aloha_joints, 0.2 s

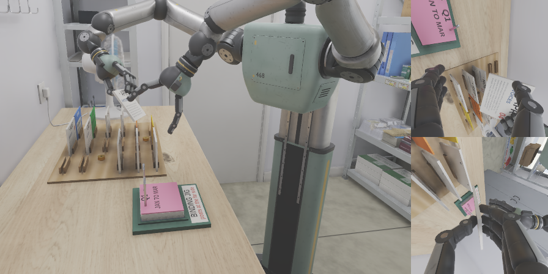R joints -36 121 24 93 -36 71 11, 501 -307 254, -13 78 -61, -60 43 67, 1, tips 0 -11 145, 23 7 147, 0 7 147, -23 8 147. L joints 123 7 -106 110 -53 -8 -28, 518 -139 228, 46 -37 -80, 56 -58 59, 126, tips 0 72 145, 23 -71 146, 0 -71 147, -23 -71 146. Torso joints 774. Base. Camera 1026 614 485, -65 -68 -34, -73 68 3
[2.141, 0.115, -1.855, 1.927, -0.920, -0.136, -0.481, 1.00, 0.000, 0.072, 0.145, 0.023, -0.071, 0.146, 0.000, -0.071, 0.147, -0.023, -0.071, 0.146, -0.635, 2.103, 0.422, 1.631, -0.629, 1.243, 0.196, 0.01, 0.000, -0.011, 0.145, 0.023, 0.007, 0.147, 0.000, 0.007, 0.147, -0.023, 0.008, 0.147, 0.774, 0.000, 0.000, 0.000]

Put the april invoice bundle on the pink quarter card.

[2.145, 0.035, -1.840, 1.979, -0.853, -0.387, -0.453, 1.00, 0.000, 0.073, 0.145, 0.023, -0.071, 0.147, 0.000, -0.071, 0.147, -0.023, -0.071, 0.146, -0.639, 2.096, 0.426, 1.631, -0.626, 1.250, 0.198, 0.00, 0.000, -0.001, 0.140, 0.023, 0.001, 0.144, 0.000, 0.000, 0.144, -0.023, 0.003, 0.145, 0.774, 0.000, 0.000, 0.000]
